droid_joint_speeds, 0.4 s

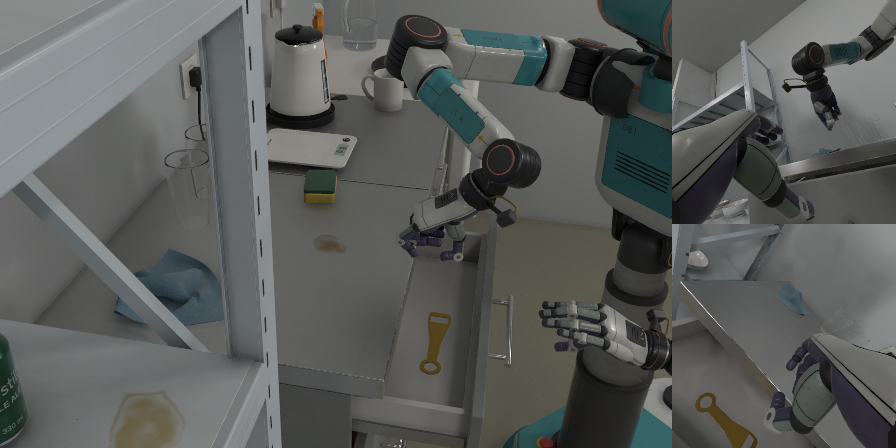R joints 107 26 -109 117 64 -100 125, 492 -88 930, -1 -11 -99, 81 -58 6, 18, tips 17 22 105, 17 73 105, 6 36 86, -9 31 78, -18 32 70. L joints -23 35 -10 124 -5 21 51, 385 112 873, 61 -72 -34, -47 2 -88, 93, tips 15 10 122, 21 -103 119, 4 -105 123, -13 -106 119, -28 -102 98. Torso joints 354. Camera 1182 701 1635, -46 -72 -52, -85 53 1

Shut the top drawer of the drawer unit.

[0.18, 0.00, -0.06, -0.42, -0.17, 0.29, -1.03, 0.81, 0.000, 0.000, 0.000, 0.000, 0.000, 0.000, 0.000, 0.000, 0.000, 0.000, 0.000, 0.000, 0.000, 0.000, 0.000, -0.14, -0.08, -0.11, -0.40, -0.38, 0.46, -0.42, 0.00, 0.000, 0.000, 0.000, 0.000, 0.000, 0.000, 0.000, 0.000, 0.000, 0.000, 0.000, 0.000, 0.000, 0.000, 0.000, 0.000]
